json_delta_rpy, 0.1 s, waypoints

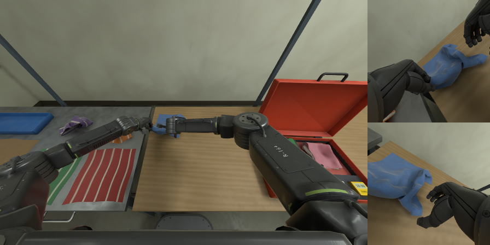R 567 36 46, 1 8 -100, 93 -37 -2, 50, tips 13 8 105, 18 70 105, 4 71 105, -10 71 102, -23 72 92. L 586 195 60, 10 -19 -98, -96 25 -15, 0, tips 11 -33 106, 17 -42 106, 4 -41 107, -10 -38 102, -24 -40 92. Base. Head 0 49. Camera 133 2 636, 66 0 -75, 0 -100 0

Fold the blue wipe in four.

{"right": {"position": {"x": 2.2, "y": 6.8, "z": -20.6}, "rotation": {"roll": 0.2, "pitch": 0.7, "yaw": -2.9}, "index": {"index_x": 0.0, "index_y": 0.2, "index_z": 0.0}, "middle": {"middle_x": 0.0, "middle_y": 0.1, "middle_z": 0.0}, "ring": {"ring_x": 0.0, "ring_y": 0.2, "ring_z": 0.0}, "little": {"little_x": 0.0, "little_y": -0.7, "little_z": 0.0}}, "left": {"position": {"x": -0.2, "y": -0.2, "z": 0.0}, "rotation": {"roll": 0.1, "pitch": 0.1, "yaw": 0.3}, "thumb": {"thumb_x": 2.7, "thumb_y": -17.0, "thumb_z": -5.6}, "index": {"index_x": -0.6, "index_y": 8.7, "index_z": -3.1}, "middle": {"middle_x": 0.3, "middle_y": 5.6, "middle_z": -2.8}, "ring": {"ring_x": 0.0, "ring_y": 0.1, "ring_z": 0.0}, "little": {"little_x": 0.1, "little_y": 0.0, "little_z": 0.0}}, "head": {"pan": 0.1, "tilt": -0.1}}
